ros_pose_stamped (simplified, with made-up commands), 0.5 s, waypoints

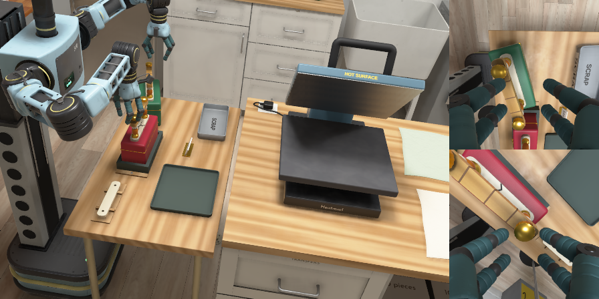R 344 -107 216, 0 0 -100, 69 -72 0, 35, tips 19 -26 131, 19 26 131, -19 25 131, -19 -26 131. L 353 269 254, 0 0 -100, 100 0 0, 44, tips 19 30 131, 19 -30 131, -19 -30 131, -19 30 131. Base. Camera 736 -1334 1090, -4 79 -61, 99 12 9
right_pose: {position: {x: 0.3442, y: -0.1071, z: 0.2165}, orientation: {x: 0.928, y: 0.372, z: 0.002, w: 0.001}}
right_gripper: {position: 0.0354}
right_thumb: {thumb_x: 0.0185, thumb_y: -0.0255, thumb_z: 0.1308}
right_index: {index_x: 0.0186, index_y: 0.0261, index_z: 0.1310}
right_middle: {middle_x: -0.0186, middle_y: 0.0252, middle_z: 0.1307}
right_ring: {ring_x: -0.0186, ring_y: -0.0255, ring_z: 0.1307}
left_pose: {position: {x: 0.3527, y: 0.2693, z: 0.2540}, orientation: {x: 0.708, y: 0.707, z: -0.001, w: 0.000}}
left_gripper: {position: 0.0437}
left_thumb: {thumb_x: 0.0186, thumb_y: 0.0301, thumb_z: 0.1310}
left_index: {index_x: 0.0186, index_y: -0.0298, index_z: 0.1314}
left_middle: {middle_x: -0.0186, middle_y: -0.0298, middle_z: 0.1314}
left_ring: {ring_x: -0.0186, ring_y: 0.0301, ring_z: 0.1314}
base: {forward: 0.0000, left: 0.0000, turn_left: 0.000}

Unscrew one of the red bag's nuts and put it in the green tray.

right_pose: {position: {x: 0.3407, y: -0.0860, z: 0.2164}, orientation: {x: 0.974, y: -0.225, z: 0.000, w: 0.001}}
right_gripper: {position: 0.0355}
right_thumb: {thumb_x: 0.0185, thumb_y: -0.0262, thumb_z: 0.1308}
right_index: {index_x: 0.0186, index_y: 0.0267, index_z: 0.1310}
right_middle: {middle_x: -0.0186, middle_y: 0.0248, middle_z: 0.1306}
right_ring: {ring_x: -0.0186, ring_y: -0.0253, ring_z: 0.1309}
left_pose: {position: {x: 0.3526, y: 0.2694, z: 0.2540}, orientation: {x: 0.708, y: 0.707, z: -0.001, w: 0.000}}
left_gripper: {position: 0.0438}
left_thumb: {thumb_x: 0.0186, thumb_y: 0.0305, thumb_z: 0.1315}
left_index: {index_x: 0.0186, index_y: -0.0297, index_z: 0.1314}
left_middle: {middle_x: -0.0186, middle_y: -0.0297, middle_z: 0.1314}
left_ring: {ring_x: -0.0186, ring_y: 0.0310, ring_z: 0.1315}
base: {forward: -0.0001, left: 0.0000, turn_left: 0.000}
